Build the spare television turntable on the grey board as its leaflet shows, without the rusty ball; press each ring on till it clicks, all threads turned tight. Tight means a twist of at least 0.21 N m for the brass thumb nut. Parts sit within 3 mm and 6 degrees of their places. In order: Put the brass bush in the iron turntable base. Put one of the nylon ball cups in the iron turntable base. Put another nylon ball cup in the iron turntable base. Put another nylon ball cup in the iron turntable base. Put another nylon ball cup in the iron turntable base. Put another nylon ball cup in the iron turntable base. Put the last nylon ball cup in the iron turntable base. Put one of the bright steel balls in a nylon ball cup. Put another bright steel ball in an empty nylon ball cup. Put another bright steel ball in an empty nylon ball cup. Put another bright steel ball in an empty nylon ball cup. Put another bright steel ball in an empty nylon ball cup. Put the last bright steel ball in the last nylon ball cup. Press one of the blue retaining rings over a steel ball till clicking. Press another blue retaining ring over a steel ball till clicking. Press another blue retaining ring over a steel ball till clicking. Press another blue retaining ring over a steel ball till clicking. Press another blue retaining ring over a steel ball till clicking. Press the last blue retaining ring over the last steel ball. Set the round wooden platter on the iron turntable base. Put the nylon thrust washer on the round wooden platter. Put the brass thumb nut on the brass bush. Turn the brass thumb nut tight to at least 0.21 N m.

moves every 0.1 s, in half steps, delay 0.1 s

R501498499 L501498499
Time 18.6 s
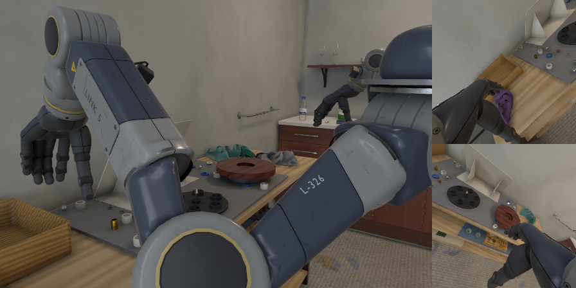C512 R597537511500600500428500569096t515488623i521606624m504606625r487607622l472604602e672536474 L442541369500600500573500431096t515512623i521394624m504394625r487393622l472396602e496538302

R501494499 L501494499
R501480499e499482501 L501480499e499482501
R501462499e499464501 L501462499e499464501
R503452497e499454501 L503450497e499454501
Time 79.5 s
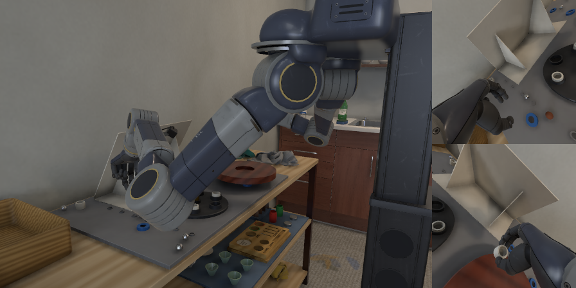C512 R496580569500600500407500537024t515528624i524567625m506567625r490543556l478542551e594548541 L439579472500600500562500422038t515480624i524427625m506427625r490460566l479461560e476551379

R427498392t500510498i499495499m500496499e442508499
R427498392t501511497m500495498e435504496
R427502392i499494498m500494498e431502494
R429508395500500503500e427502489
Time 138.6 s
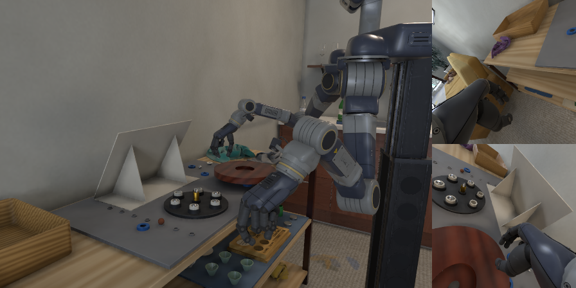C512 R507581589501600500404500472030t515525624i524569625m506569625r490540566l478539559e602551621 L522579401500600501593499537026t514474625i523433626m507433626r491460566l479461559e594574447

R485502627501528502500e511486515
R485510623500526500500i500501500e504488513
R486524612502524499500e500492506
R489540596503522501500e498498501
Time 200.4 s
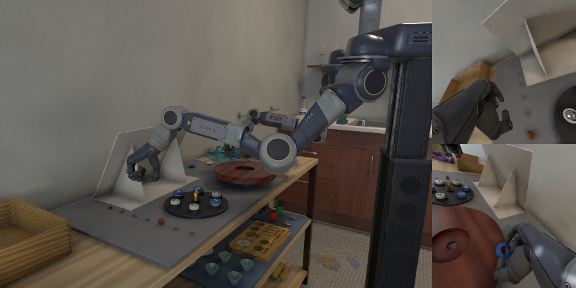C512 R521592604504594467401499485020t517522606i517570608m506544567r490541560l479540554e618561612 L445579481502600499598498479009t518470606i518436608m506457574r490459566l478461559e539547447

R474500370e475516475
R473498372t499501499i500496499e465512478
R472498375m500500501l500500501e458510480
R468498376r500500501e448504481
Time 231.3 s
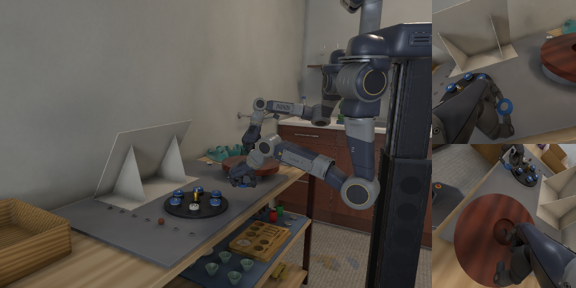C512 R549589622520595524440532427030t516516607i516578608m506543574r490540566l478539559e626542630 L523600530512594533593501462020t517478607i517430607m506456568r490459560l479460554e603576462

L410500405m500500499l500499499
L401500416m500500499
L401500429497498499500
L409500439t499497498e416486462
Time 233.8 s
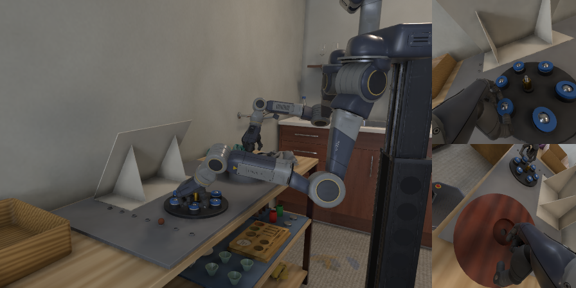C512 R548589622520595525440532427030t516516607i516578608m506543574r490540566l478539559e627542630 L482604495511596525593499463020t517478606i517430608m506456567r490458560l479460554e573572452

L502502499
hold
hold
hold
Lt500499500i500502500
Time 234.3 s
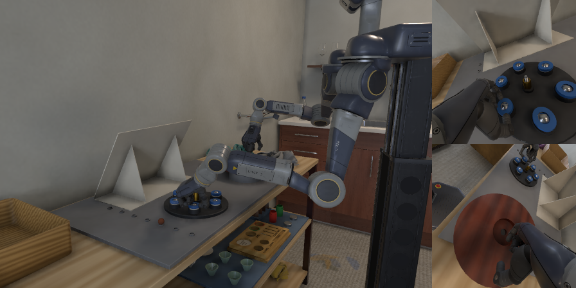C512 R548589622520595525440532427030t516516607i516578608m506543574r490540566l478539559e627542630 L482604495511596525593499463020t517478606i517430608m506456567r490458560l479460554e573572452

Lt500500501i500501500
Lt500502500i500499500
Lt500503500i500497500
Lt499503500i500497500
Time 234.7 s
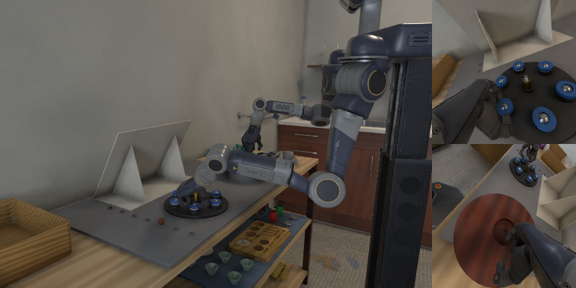C512 R548589622521595525440532427030t516516607i516578608m506543574r490540566l478539559e627542630 L482604495511596525593499463022t517479607i517429608m506456567r490458560l479460554e573572452

hold
Li500498500m500500503r500500502l500500502
Lm500501505l500501503
L502492499m500501505r500500502
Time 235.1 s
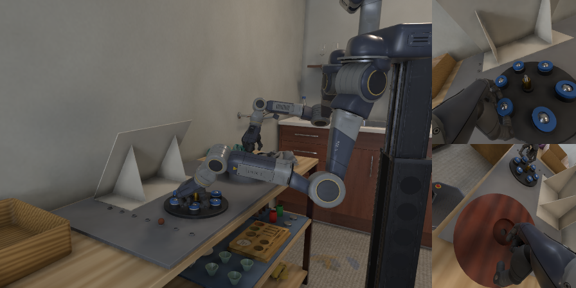C512 R548589622521595525440532427030t516516607i516578608m506543574r490540566l478539559e627542630 L482605495511596525593499463026t516481607i517426608m506456569r490458561l479460556e573572452

L504482501r500500502l500501502
L504480501t501492500i500509500m500500502r500501504l500500503
L504488499t501493500i500503499l500500502
Lt500496499i500504498m500499500r500501501l501500500
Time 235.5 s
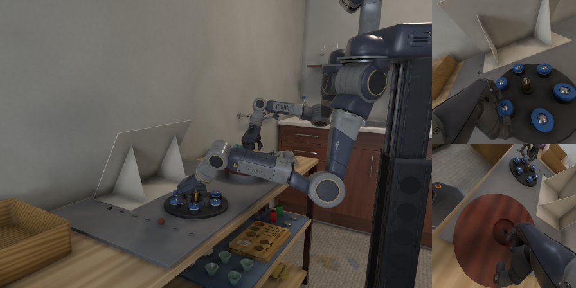C512 R548589622520595525440532427030t516516607i516578608m506543574r490540566l478539559e627542630 L482602495511596525593499463019t517477607i517430608m506457574r490459565l478461559e573572452

L502500499t500498500i500505500m500500501r500501500l501500500
L502502499t500494500i500504501
Lt501498500i501504501
L501502497t501498500i501503500
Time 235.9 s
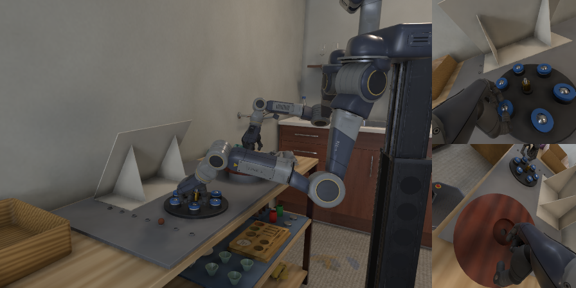C512 R548589622521595525440532427030t516516607i516578608m506543574r490540566l478539559e627542630 L482602495511596525593499463011t517471607i517434608m506457575r490460566l479461559e573572452

L501502497t500499500i500502500
L502506499t500499500
L502514499t500498498i500505498m500500498r500500499l500500499
L502520499t500499500i500501500m500499500r500499500l500500501
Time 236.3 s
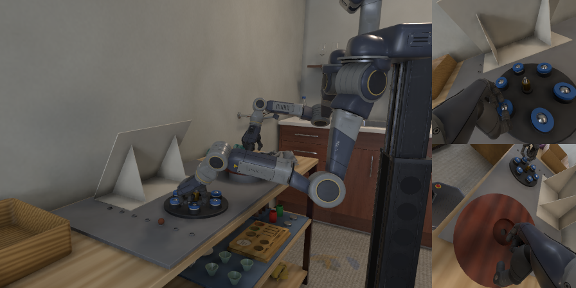C512 R548589622520595525440532427030t516516607i516578608m506543574r490540566l478539559e627542630 L482603495511596526593500463009t517470606i518437608m507457575r490460566l479461559e573572452

L504528499499500498500t500498500i500502500m500500499l500499500
L504530499t500496500i500503500m500500497r500499498l500499498
L504530499r500500497
Lm500500497l501500497
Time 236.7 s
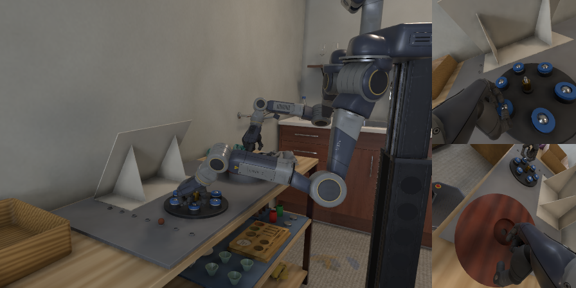C512 R549589622520595525440532427030t516516607i516578608m506543574r490540566l478539559e626542630 L482604495509596526593501463003t519467603i519441605m507457571r490459564l479460558e573572453

Lt499499502m500500497r500500497
Lt499501502i500500501m500500497l500500498
R499488498 L506520498i500500502
R499472498 L506506498t498503503i499497503m500500502r500500501l500500501
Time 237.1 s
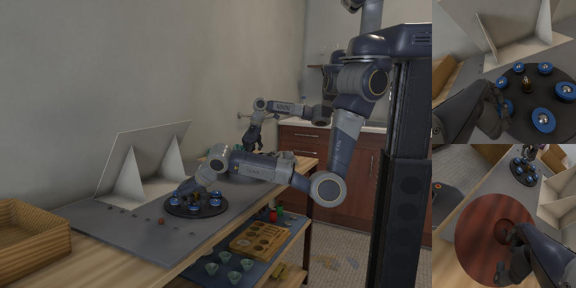C512 R549589622520595524440532427030t516516607i516578608m506543574r490540566l478539559e626542630 L482604495509596526593501463002t519466603i519441605m507457568r490459561l479460555e573572453

R501470497 L506488500t499504503i499495503m500500506r500500502
R507482496 L506468500t499504503i499494503m500500503l500500502
R511492496 L505440503t499503501m500500502r500500502l500500502
L509416508m499500502
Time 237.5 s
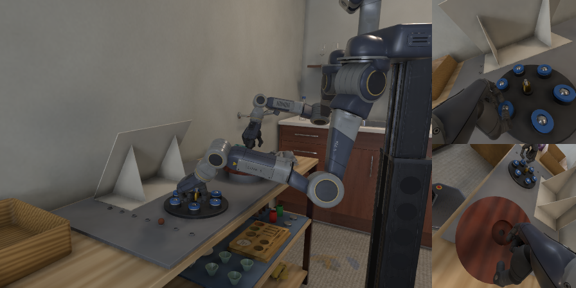C512 R549584622520595525440532427030t516516607i516578608m506543574r490540566l478539559e627541631 L482597495511596525593499463009t518470606i518436608m507457572r491459563l479460557e572572452

L515418520t500501500r500500502l500500502
L524442536
L529468545r500500502l500501501e494498502
R502500499 L529488543
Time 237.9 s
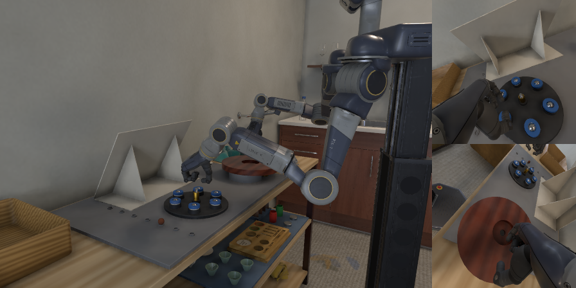C512 R550584622521595525440532427030t516516607i516578608m506543574r490540566l478539559e627541631 L486584501511596525593499463010t518471606i518435608m506457574r491459565l478460559e569570452

L524498534
L519504525
L511504513
hold
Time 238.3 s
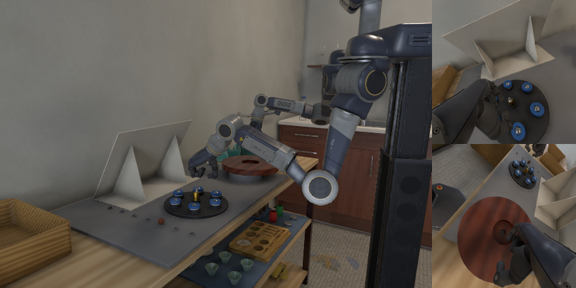C512 R550584622520595525440532427030t516516607i516578608m506543574r490540566l478539559e627541631 L490584508511596525593499463010t518471606i518435608m506457574r491459566l478461559e570571454

L502500499
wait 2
Rt500499501i500501502m500500501
Rt501495508i500507510m499501512
Rt502487515i502517516m498511532
Rt498479514i504522512m499540545
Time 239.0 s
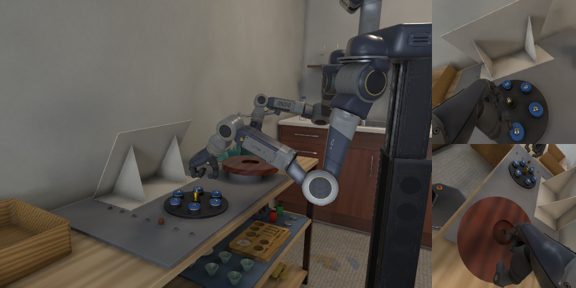C512 R550584622520595525440532427033t516514610i516581612m506543578r490540566l478539559e627541631 L491584509511596525593499463010t518471606i518435608m506457574r491459566l478461559e570571454

Rt498479507i507517505m501559535
Rt499487502i506508501m502543516
Rt500495500i504502500m502524502
Rt500498499i501500500m500510499
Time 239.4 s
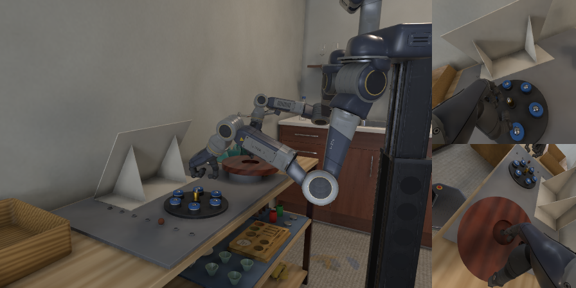C512 R550584622521595525440532427096t515490624i523606624m506597626r490540566l478539559e627541631 L491584509511596525593499463010t518471606i518435608m506457574r491459566l478461559e570571454

hold
Rm500502500 Lt500501501i500499502m500500501
Lt500507509i499491510m500499510
Lt501518517i499477516m499485535
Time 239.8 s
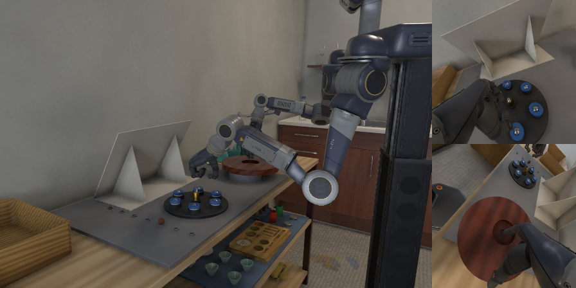C512 R550584622520595525440532427096t515487623i523604625m506606625r490540566l478539559e627541631 L491584509511596525593499463011t518472607i518434610m506457575r491459566l478461559e570571454

Lt500530515i502466512m499463546
Lt500530508i504474505m500443536
Lt498521501i504488500m501459515
Lt497510498i505495499m502475501
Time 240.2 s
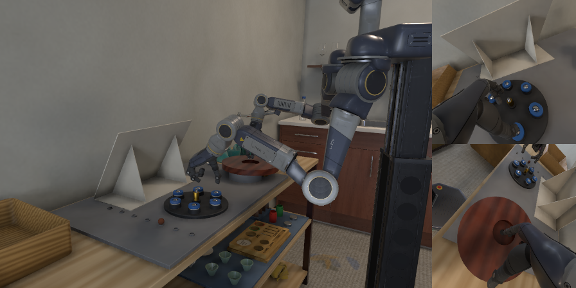C512 R550584622520595525440532427096t515487622i523604625m506606625r490540566l478539559e627541631 L491584509511596525593499463077t518501625i519399625m505420624r491459566l478461559e570571454

Lt498504499m501489499
Lt499502499
hold
Rt500502501i500501500m500499500 L502500499t500499500i500501500m500501500
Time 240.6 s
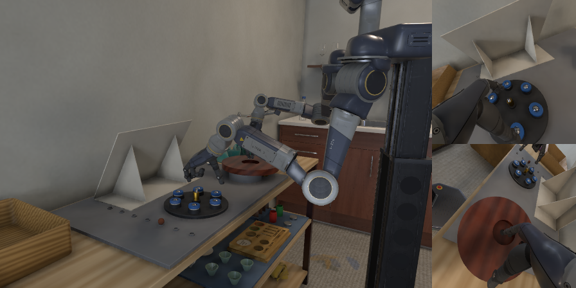C512 R550584622520595525440532427096t515487622i523604625m506606625r490540566l478539559e627541631 L491584509511596525593499463096t515512623i524394624m506394625r491459566l478461559e570571454

R510498499490506509500e522508491 L516500522499512503500m500501500
R521498500477516520500i500499500m500498500e554528472 L536500558498530507500
R530500503471522528500i500499500m500499500e571546452 L554498588495544510500
R533502504469522533500m500499500e569554435 L566496605495550512500t500499501i500501501m500502500
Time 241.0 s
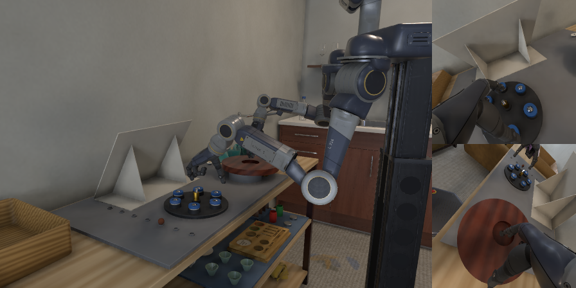C512 R551584621515598516434522428096t515489623i523604625m506605625r490540566l478539559e633543628 L494585515512597523588501453096t515511623i524396624m506395625r491459566l478461559e570571455

R530504503472520530500 L570496612496554514500t499500500i500500501m500501500
R525506500477518526500 L568500612499556515500
R518510498482514523500e523544436 L568500611501556515500t500501500m500499500
R514514498488510516500e504544440 L568500611502556514500t500500501m500500501
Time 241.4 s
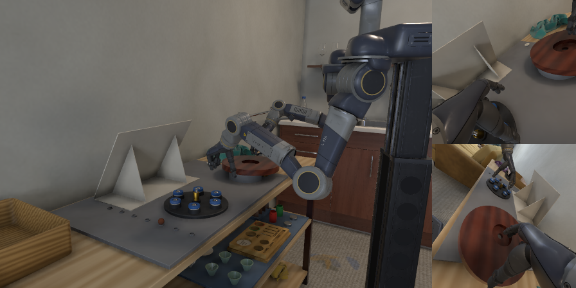C512 R557585621493600494422491438096t515490624i523604625m506604625r490540566l478539559e646554613 L508584539509598515562506422096t515510623i524397625m506396625r491459566l478461559e566570458

R510512497494506508500e494530462 L568498612504556513500m500500501
Re496510487 L569498610506554513500m500501500
R502500499 L566500605508552512500m500500499
L561502596508548512500
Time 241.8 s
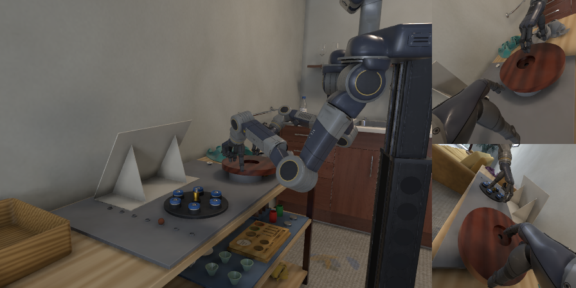C512 R558588621484598489420481443096t515490624i523604625m506604625r490540566l478539559e647561604 L525585567505599514519513403096t515510623i524397625m506396626r491459566l478461559e554563469

L551504580508540510500
L542506564508532506500
L530510547508524504500
L518512530505514503500
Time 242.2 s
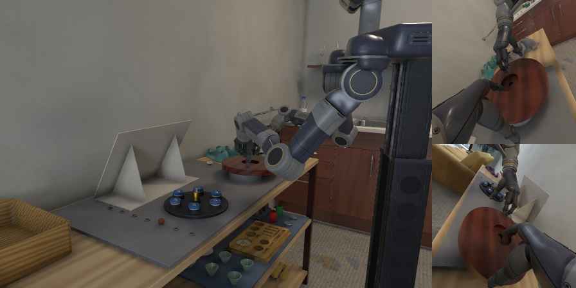C512 R558588621484598489420481443096t515490624i523604625m506604625r490540566l478539559e647561604 L535586584503598517489518402096t515510623i524397625m506396625r491459566l478461559e550559479

L509510514503506501500
hold
hold
hold
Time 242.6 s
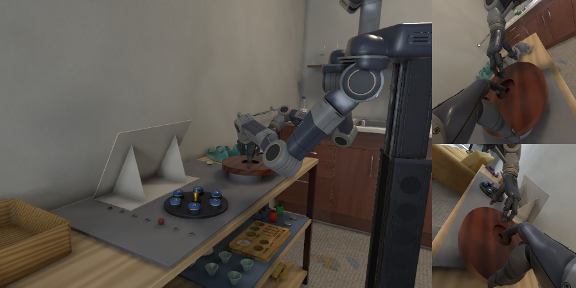C512 R558588621484598489420481443096t515490624i523604625m506604625r490540566l478539559e647561604 L537588587503598518484519403096t515510623i524397625m506396625r491459566l478461559e550559480

hold
L501498497
hold
L501498496
hold
L501498497
hold
R502502499t500498500i500502500m500502500 L502502499500502500500t500502499i500497499m500498500
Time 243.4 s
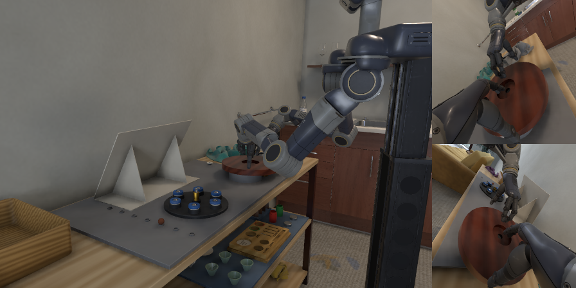C512 R558588621484598489420481443096t515490624i523604625m506604625r490540566l478539559e647561604 L537588587503598519485519403096t515510623i524397625m506396625r491459566l478461559e550559480

R503514503e486512490 L503512501
R503524503498498501500e476522478 L503524501t500502500
R502532499e474526473 L504532501
R502534499500500500500e478522471 L504534499
